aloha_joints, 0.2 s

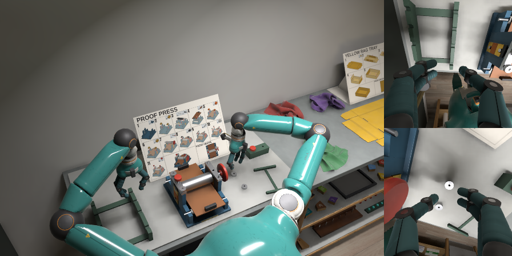R joints 131 95 -92 115 -71 89 -65, 449 -313 94, 0 0 -100, 36 -93 0, 36, tips 0 -27 146, 12 26 146, -12 26 147. L joints 133 70 -67 102 -62 108 -28, 448 167 221, -1 1 -100, -12 -99 0, 42, tips 0 30 145, 12 -29 147, -12 -29 147. Torso joints 376. Base. Camera -372 443 1177, 65 -42 -63, -54 -84 0
[2.324, 1.221, -1.174, 1.788, -1.089, 1.893, -0.492, 0.33, 0.000, 0.030, 0.145, 0.012, -0.029, 0.147, -0.012, -0.029, 0.147, 2.283, 1.658, -1.599, 2.005, -1.241, 1.554, -1.133, 0.28, 0.000, -0.027, 0.146, 0.012, 0.026, 0.146, -0.012, 0.026, 0.147, 0.376, 0.000, 0.000, 0.000]

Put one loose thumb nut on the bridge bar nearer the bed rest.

[2.324, 1.221, -1.174, 1.788, -1.089, 1.893, -0.491, 0.33, 0.000, 0.030, 0.145, 0.012, -0.029, 0.147, -0.012, -0.029, 0.147, 2.215, 1.663, -1.613, 2.041, -1.294, 1.477, -1.154, 0.29, 0.000, -0.027, 0.146, 0.012, 0.026, 0.146, -0.012, 0.026, 0.147, 0.376, 0.000, 0.000, 0.000]
